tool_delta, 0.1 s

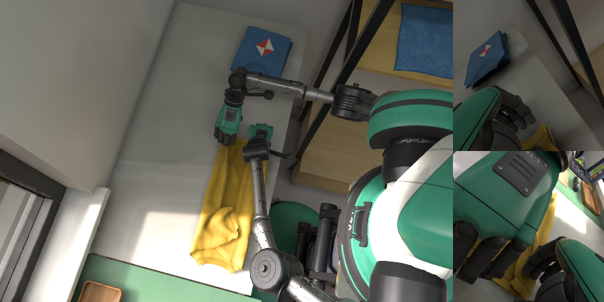R 21 1160 464, -1 100 -1, -27 -1 -96, 33, tips 15 23 124, 21 71 125, 4 71 125, -13 72 122, -27 73 109. L 123 1162 431, 0 100 0, -25 0 -97, 31, tips 15 -24 124, 21 -70 126, 4 -70 125, -12 -71 122, -28 -73 109. Base. Camera 1199, 0 94 33, 100 0 0

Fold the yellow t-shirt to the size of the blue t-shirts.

R500502509500500500499t500500500i500500500m500500500r500500500l500500500 L499502508t500500500m500501499r500500500l500500500 B500500500
